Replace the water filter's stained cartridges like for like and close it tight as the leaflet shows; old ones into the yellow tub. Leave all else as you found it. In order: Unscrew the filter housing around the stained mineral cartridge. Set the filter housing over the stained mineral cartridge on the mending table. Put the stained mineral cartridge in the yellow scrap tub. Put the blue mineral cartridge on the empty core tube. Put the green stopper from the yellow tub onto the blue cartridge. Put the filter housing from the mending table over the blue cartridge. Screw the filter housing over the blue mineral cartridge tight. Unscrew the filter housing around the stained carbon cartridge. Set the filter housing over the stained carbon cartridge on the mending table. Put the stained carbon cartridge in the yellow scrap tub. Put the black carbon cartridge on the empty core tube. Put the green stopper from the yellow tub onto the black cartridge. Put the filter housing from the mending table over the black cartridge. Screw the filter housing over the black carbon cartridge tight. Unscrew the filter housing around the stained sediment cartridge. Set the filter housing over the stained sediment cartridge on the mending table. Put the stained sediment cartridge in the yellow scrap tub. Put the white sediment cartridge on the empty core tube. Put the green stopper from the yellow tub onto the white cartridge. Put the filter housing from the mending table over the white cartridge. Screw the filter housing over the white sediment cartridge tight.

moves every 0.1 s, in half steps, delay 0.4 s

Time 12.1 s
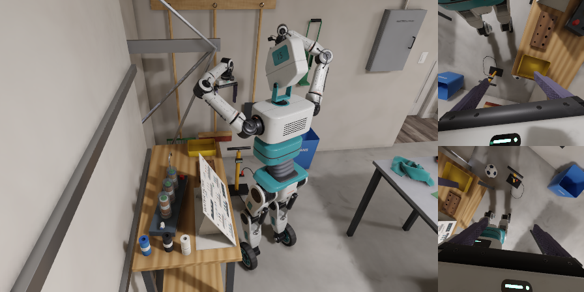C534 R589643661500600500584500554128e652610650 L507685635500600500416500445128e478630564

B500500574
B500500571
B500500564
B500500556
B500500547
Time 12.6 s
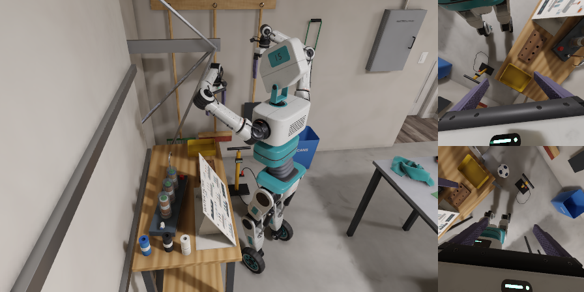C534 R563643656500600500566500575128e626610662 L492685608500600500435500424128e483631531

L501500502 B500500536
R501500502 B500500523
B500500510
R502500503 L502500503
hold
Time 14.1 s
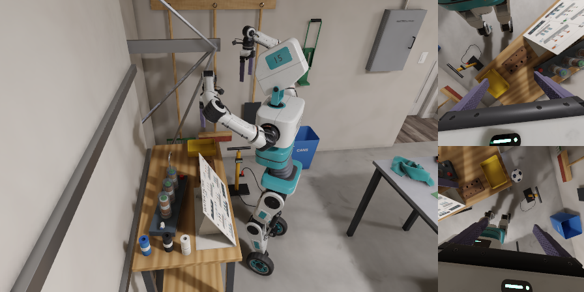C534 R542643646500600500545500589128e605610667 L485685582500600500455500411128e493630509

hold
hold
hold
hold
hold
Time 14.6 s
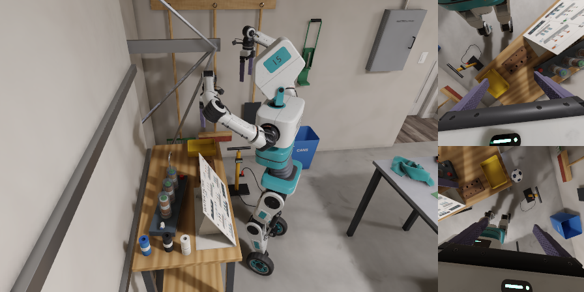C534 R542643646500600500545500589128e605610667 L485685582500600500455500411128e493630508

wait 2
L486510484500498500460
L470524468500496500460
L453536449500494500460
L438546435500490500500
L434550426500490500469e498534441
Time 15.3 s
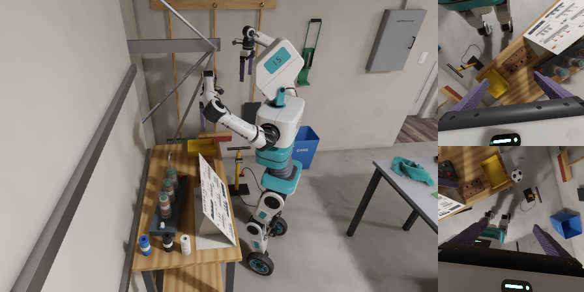C534 R542643646500600500545500589128e605610667 L484685582500600500455500411128e493631507

L434550426498490500500
L433548428498490502500
L432550426500490502500
L432552426500490500500
L432550426500490500500e505530466
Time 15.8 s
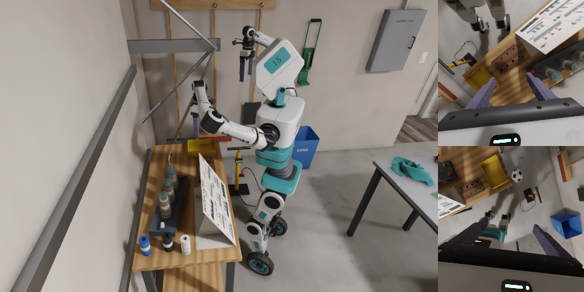C534 R542643645500600500545500589128e605610667 L469696566500600501462501408082e491641493

L432550426498490502500
L433550428498490502500
L435550428500490502500
L437546433500490502500
L451536447500492502500
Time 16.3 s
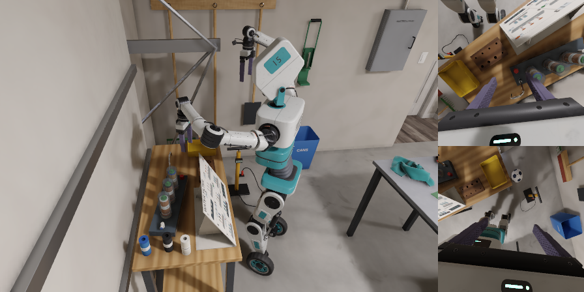C534 R542643645500600500545500589128e605611667 L450710546501600501471501404082e491651483

L466524465
L482512483500498502500
L495504495
hold
hold
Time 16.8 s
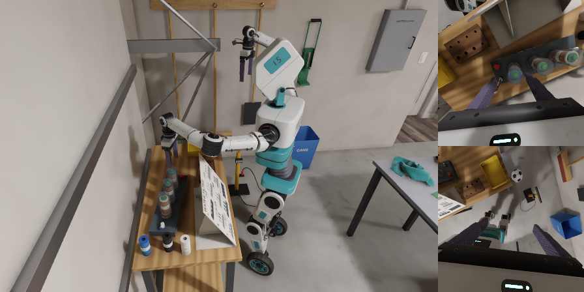C534 R542643645500600500545500589128e605610667 L434722529500600500479500402082e491657480

hold
hold
hold
L500516500
L500538502e498504502
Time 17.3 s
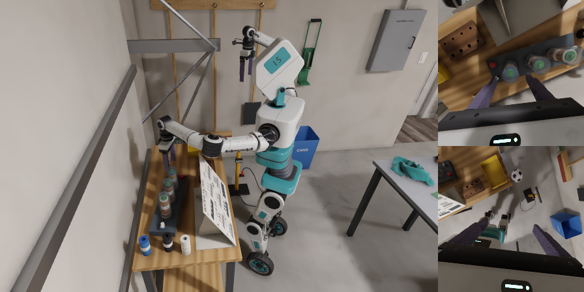C534 R542643646500600500545500589128e605610667 L433723528500600500479500402082e491657479

L500556500
L500562502
L502564500
L500556500500500500465
L500538500
L500520500
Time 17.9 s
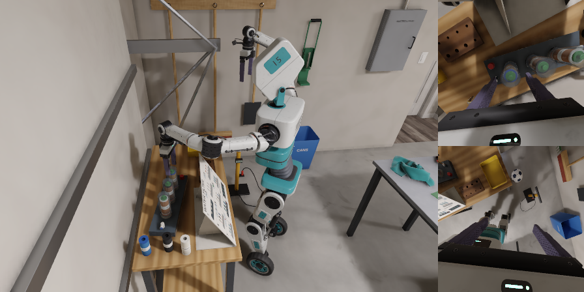C534 R542643646500600500545500589128e605611667 L433734528500600500479500402082e490660480

L500508500
hold
hold
L500500498500452500500
L500500498500402500500e500492502
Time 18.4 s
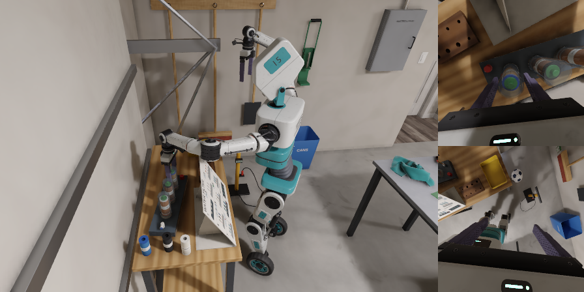C534 R542643646500600500545500589128e605611667 L433743528500600500479500402058e489663480

L500500500500384500500
L500500500500382500500
L500500500500384500500
L500500500500384500500
L500500500500384500500
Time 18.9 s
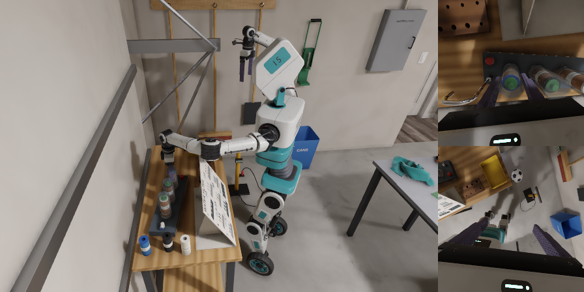C534 R542643646500600500545500589128e605610667 L433743528500600500536500407058e489662480

L500500500500384500500
L498500500500384500500
L498500500500384500500
L498500500500384500500
L498500500500384500500
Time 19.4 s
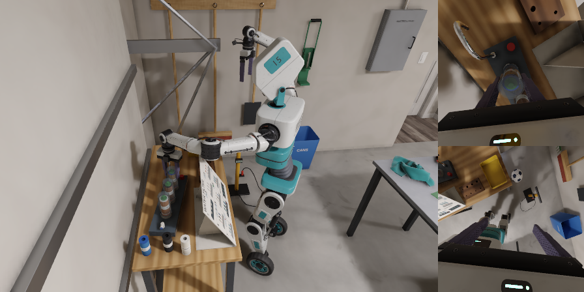C534 R542643646500600500545500589128e605610667 L433743528500600500600500490058e489662480

L498500500500384500500
L498500500500384500500
L496500499500384500500
L496500499500384500500
L496500499500384500500
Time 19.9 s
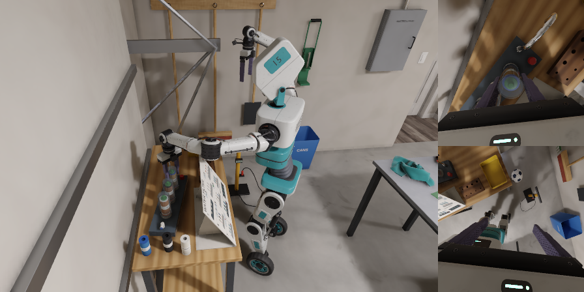C534 R542643646500600500545500589128e605610667 L433743528500600500554500584058e489662480

L496500499500384500500
L496500499500384500500
L496500497500384500500
L496500497500384500500
L498500498500390500510
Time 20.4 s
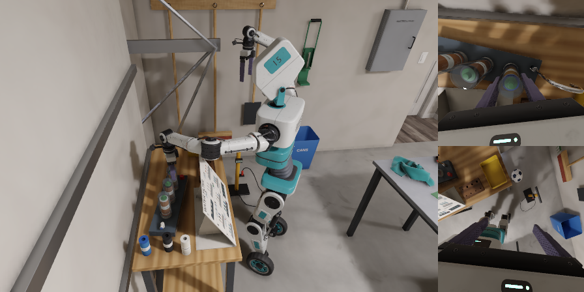C534 R542643646500600500545500589128e605610667 L433743528500600500449500586058e489662480

L498502498500428500500
L498502498500472500500
L498502498500494500500
L498502498500506500500
L500500500500548500500
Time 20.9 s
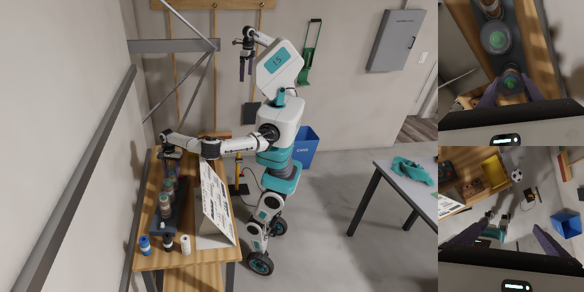C534 R542643646500600500545500589128e605610667 L433743528500600500400500508058e489661480

L500498500500592500500
L500500500500612500500
L500500500500614500500
L500500500500614500500
L500500500500614500500
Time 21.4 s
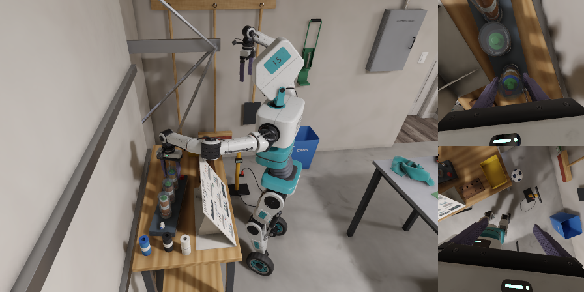C534 R542643646500600500545500589128e605610667 L433743528500600500408500539068e489662480

L500500500500614500500e500500500
L500500500500614500500
L500500502500616500500
L500500500500616498500
L500500500500614498500
